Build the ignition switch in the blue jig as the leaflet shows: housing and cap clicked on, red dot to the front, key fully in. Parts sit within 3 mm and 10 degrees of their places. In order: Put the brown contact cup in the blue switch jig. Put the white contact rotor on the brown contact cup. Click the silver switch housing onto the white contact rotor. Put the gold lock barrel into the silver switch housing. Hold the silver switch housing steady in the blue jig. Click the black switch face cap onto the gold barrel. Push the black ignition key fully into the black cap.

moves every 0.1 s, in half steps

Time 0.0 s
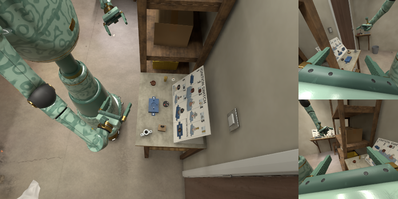C566 R468701342539507592591482463110e405648325 L460699459538507408415541468110e420627522

hold
E491497
E468491
E435482
E402472
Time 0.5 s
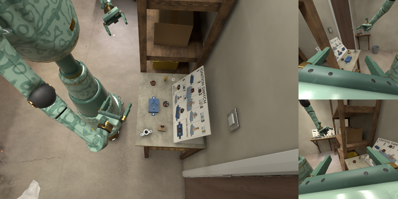C566 R468701342539507592591482463110e405648325 L460699459538507408415541468110e420627522

E376465
E364461
E366462
E383467
E412475
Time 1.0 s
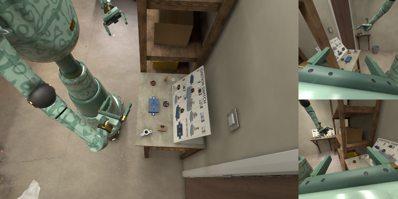C566 R468701342539507592591482463110e405648325 L460699459538507408415541468110e420627522

E448485
hold
hold
hold
hold
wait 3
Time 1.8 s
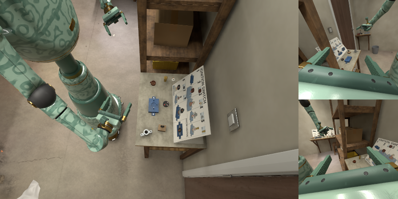C566 R468701342539507592591482463110e405648325 L460699459538507408415541468110e420627522

B500496499
B501489498
B501483496
B501476495
B501470493
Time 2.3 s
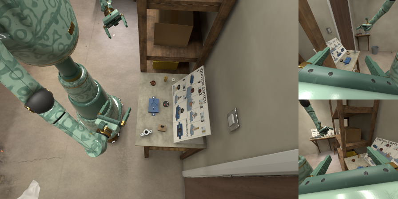C566 R468700334540507591591482462110e404648318 L460699451537507407414541469110e421627514

R499500496 B502464492
B502459491
B502455491
B502452490
L498498498 B502450489
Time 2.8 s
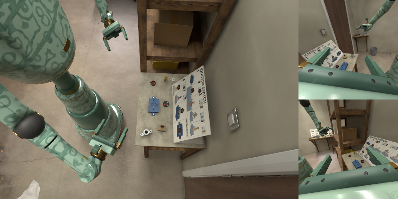C566 R464701308543507590589482459110e400648294 L461699426534507406413541472110e424627490

B502448489
B502448489
B502449489
B502451489
B502453490
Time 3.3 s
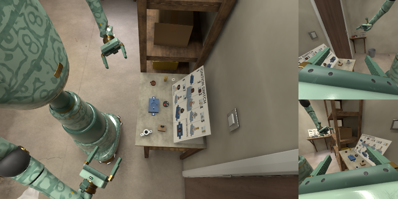C566 R459701277547507588588482455110e394648266 L460699395530507405412541476110e426627461

B502456490
B502461491
B501467493
B501472494
B501479495
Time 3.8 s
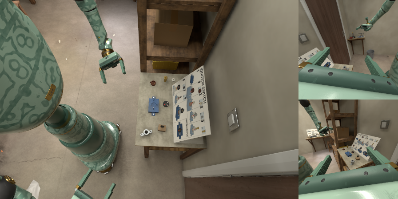C566 R454701255549507587586482452110e389648246 L459699372527507404411541478110e427627440

B501486497
B501492499
hold
hold
hold
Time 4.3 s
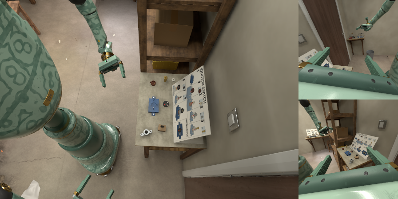C566 R453701251550507586586482452110e389648242 L459699368527507404411541479110e427627435

hold
hold
hold
hold
hold
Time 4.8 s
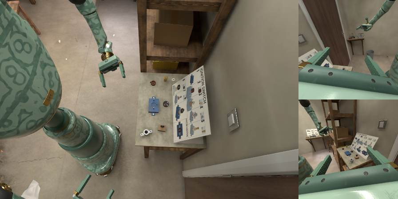C566 R453701251550507586586482452110e389648242 L459699368527507404411541479110e428627436

E502500
E514499
E537497
E566494
E595492
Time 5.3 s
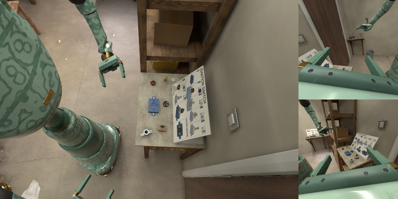C566 R453701251550507586586482452110e389648242 L459699368527507404411541479110e428627436

E621489
E642488
E657486
E665486
E666485
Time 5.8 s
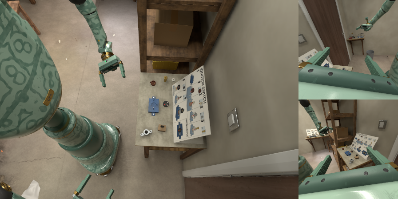C566 R453701251550507586586482452110e389648242 L459699368527507404411541479110e428627436

E659486
E645487
E625489
E599491
E569494
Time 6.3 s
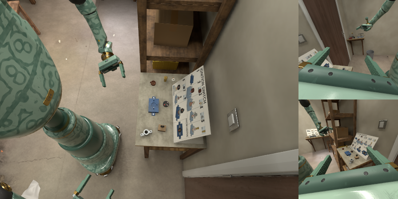C566 R453701251550507586586482452110e389648242 L459699368527507404411541479110e428627436

hold
hold
hold
hold
hold
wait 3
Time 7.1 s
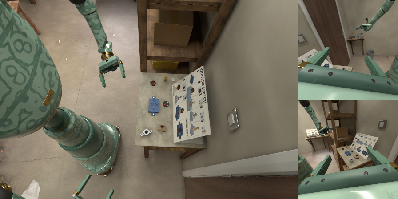C566 R453701251550507586586482452110e389648242 L459699368527507404411541479110e428627436

R500504500e498504499 L500504500
R500510500e497510497 L500510500e497512501
R500516500e497518497 L500516500e497518501
R498522499e497524497 L498522499e497524501
R498530499e497530497 L498530499e497530501
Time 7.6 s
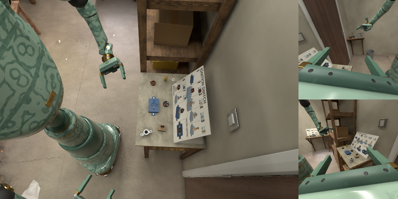C566 R453705251550507586586482452110e388651241 L459704368526507404411541479110e427630436

R500536500e497536497 L500536500e497538501
R502540501e499540496 L502540501e497542501
R500546500e506540496 L500546500e497546497
R500552500e515536493 L497552501e499550491
R498550499e511536493 L499548502e498548493
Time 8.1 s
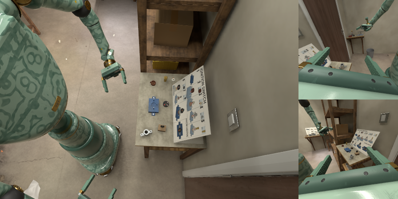C566 R453718251550507586586482452110e390661240 L459716368526507404411541479110e426642435

R500542500e499540496 L500542500e498542499
R500542500e499542497 L500542500e498542499
R500540500e498542499 L500542500e499542502
R500540500e498542499 L500540500e499542502
R500542500e498542499 L500540500e499542502
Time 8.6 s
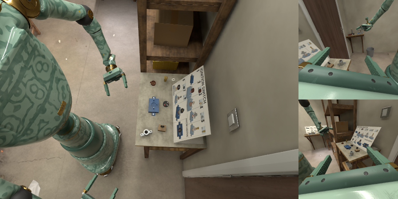C566 R453729251550507586586482452110e390672239 L459728368526507404411541479110e426654434

R500542500e501542498 L500542500e498542499
R500540500e498542499 L500540500e500542500
R498538499e496542501 L498538499e499538502
R498538499e494542500 L498538499e499538504
R500542500e501540498 L500542500e500542500
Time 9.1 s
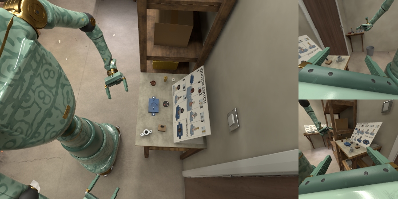C566 R453740251550507586586482452110e389684239 L459739368526507404411541479110e426665435

R500542500e500542500 L500542500e500542500
R500538500e496544501 L500540500e499540502
R500542500e501540498 L500542500e500542500
R498542499e501540498 L500542500e500542500
R500540500e498542499 L500540500e499540502
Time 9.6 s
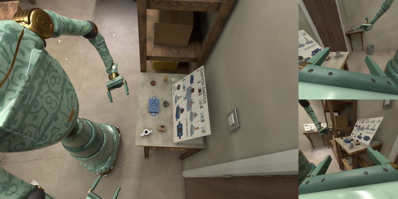C566 R453752251550507586586482452110e389695239 L459750368526507404411541479110e426677434

R500540500e496542501 L500538500e501538503
R500540500e496544501 L497538501e501538503
R498542499e498542499 L497542501e500542500
R498542499e498542499 L500542500e500542500
R500538500e494544500 L500540500e501540503
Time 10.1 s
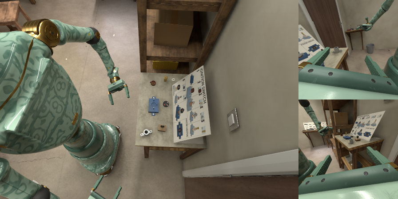C566 R453763251550507586586482452110e389707238 L459761368526507404411541479110e426688435

R500540500e496544499 L500540500e501540503
R500540500e496544499 L500540500e501540503
R500542500e496544499 L500540500e501540503
R499542502e496544499 L500542500e501542503
R500540500e498544499 L500542500e501542503
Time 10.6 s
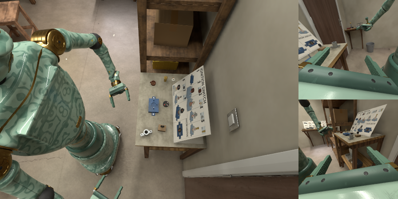C566 R453774251550507586586482452110e387719238 L459773368526507404411541479110e426699435

R500544500e500542500 L499544502e502542501
R500542500e498544499 L497542501e501542503
R500540500e496544499 L498542499e501542503
R498542499e496544499 L500542500e504540501
R498542499e496544499 L500542500e504542501
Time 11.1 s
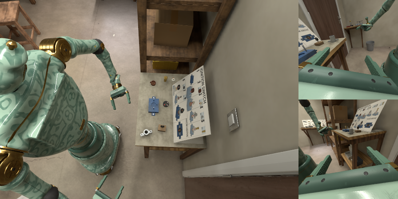C566 R453786251550507586586482452110e387730238 L459785368526507404411541479110e427711436

R500542500e494544498 L500540500e501540503
R499542502e494544498 L498540499e501540503
R500540500e495542496 L500540500e503540503
R500536500e492542497 L500538500e503538503
R500532500e488542498 L500532500e504534508
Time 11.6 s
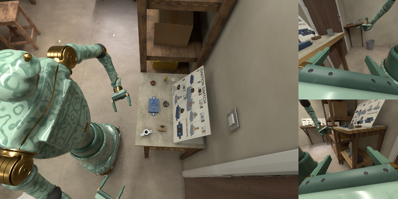C566 R453797251550507586586482452110e385742237 L459795368526507404411541479110e428722436

R498526499e484538497 L500526500e503528510
R498518499e489526496 L500520500e502520507
R500512500e497514497 L500512500e499514502
Re501504496
hold
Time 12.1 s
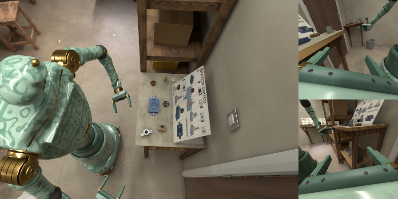C566 R453800251550507586586482452110e383748236 L459799368526507404411541479110e428727438

hold
hold
L505494504500492500500
L512486508502482501495
L523474519503468503500
L534462524503456503492
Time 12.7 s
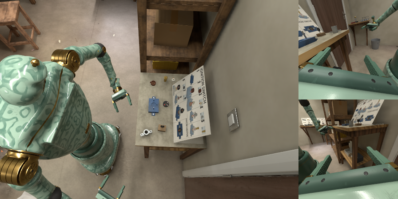C566 R453800251550507586586482452110e383748236 L462796370539509408415541468105e425724442

L538456530502446505500
L539454535502442505496
L540454537502442505500
L540452537501442504495
L537452538501442504500
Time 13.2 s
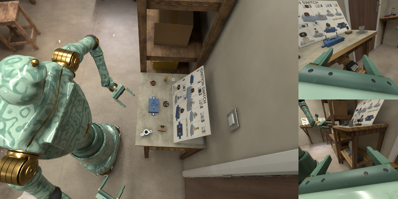C566 R453800251550507586586482452110e383748236 L473783379578514440439538430091e415716450

L536452538501442504496e482492509
L535452540499442504500
L534452542498442506496
L532452541498440506500
L530452542499440504495
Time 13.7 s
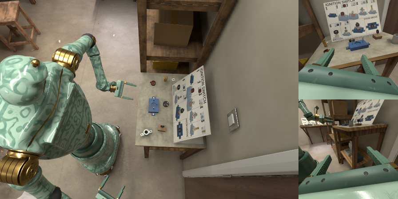C566 R453800251550507586586482452110e383748236 L482771389597519487481536409083e411716450

L528454541498440506500
L528454541496442505496
L526454541496442505500
L523452542497440503495e497560448
L522452541495440502500
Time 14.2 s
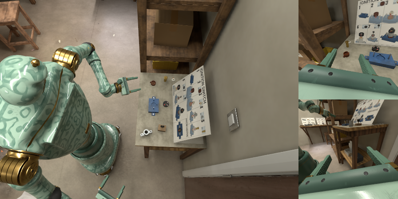C566 R453801251550507586586482452110e383748236 L490758400589524538528534410069e408728442

L520454539494440504496
L517458536494440506500
L516462533492442506495
L517474531487442506500
L517488525480444508500
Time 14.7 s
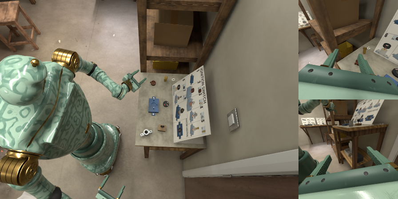C566 R453801251550507586586482452110e383748236 L495747410557532575569531434060e412746416

L515504518474448508500
L515518512470452508500
L517530506465454509500e559506391
L518536502462458506497e561496398
L519538500461458503497e561486409
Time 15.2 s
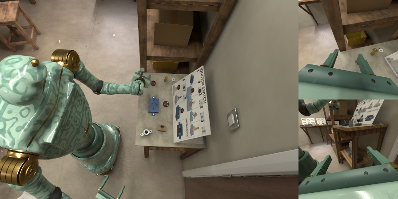C566 R453801251550507586586482452110e383748236 L500752413519559579590522462059e426751386

L519538500459460503500e564476420
L522540499458460500500e563470433
L522544497459460496500e561468458
L525544496458462492500e558468474
L527544495457462489500e552472497
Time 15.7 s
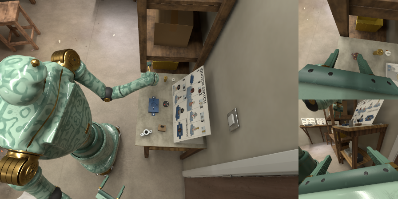C566 R453801251550507586586482452110e383748236 L506764414495585553599511492057e443743372

L529548495458462487500e541478523
L530548498460464486500
L528544499465468486500
L522536499473474486500
L515522499482484490500
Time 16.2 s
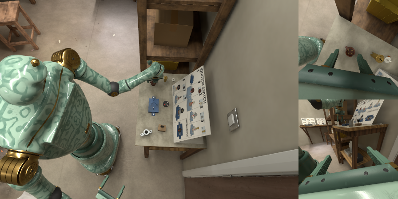C566 R453801251550507586586482452110e383748236 L514776414494598519598502521057e451739379

L507512498490492492500
hold
hold
hold
hold
hold
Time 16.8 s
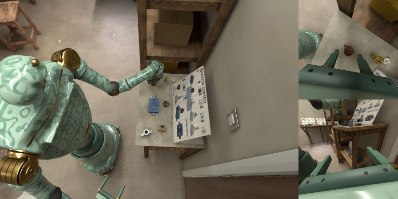C566 R453801251550507586586482452110e383748236 L515777414496599515597500524057e451739379

L501504503500502500491
L502512507
L501520509
L500526506
L499524504502500501500
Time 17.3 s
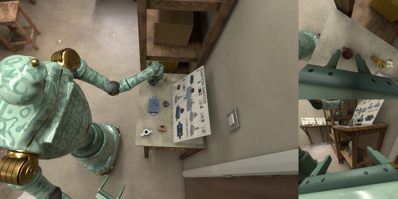C566 R453801251550507586586482452110e383748236 L515782415496599515597500523048e451739380

L500516500
L500508500
hold
hold
L500498500500500500460
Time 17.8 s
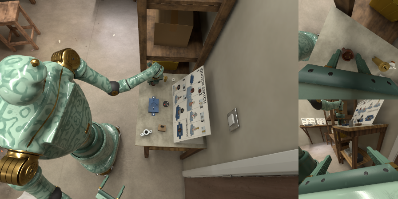C566 R453801251550507586586482452110e383748236 L515784415496599516597500523048e451739380

L500498500500500500460
L500500500500500500464
hold
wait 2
L498492499
L498482499500506500500
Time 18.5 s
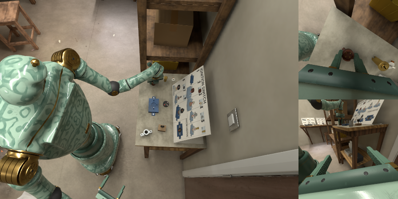C566 R453801251550507586586482452110e383748236 L515783415496599516597500523035e451739380

L499472496498522499500
L503466492498540499500
L502466488500552500500e489508509
L502468482500556500500e486510510
L501474479500556500500e487510506
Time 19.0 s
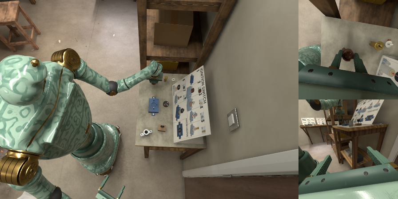C566 R453801251550507586586482452110e383748236 L516774412503599516598500480035e448741381

L500476475498556499500e487508506
L501480473498556499500e487508508
L502482471500556500500
L500484468500556500500
L500486468498556499500
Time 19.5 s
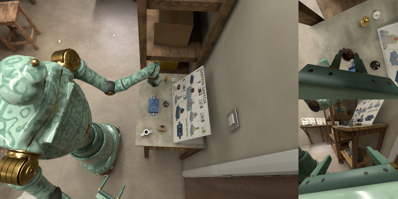C566 R453801251550507586586482452110e383748236 L516770403511599512574500433035e445743382

L501486466498556499500
L501488466500556500500e493504521
L499490466498556499500
L499492466497558501500
L500492464497558501500
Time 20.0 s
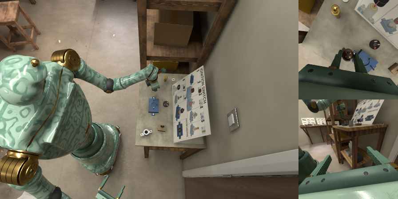C566 R453801251550507586586482452110e383748236 L516767394515599505528500404035e443744387

L500492464500556500500
L498494463498556499500
L498494463498556499500
L500494464498556499500
L500496464498556499500
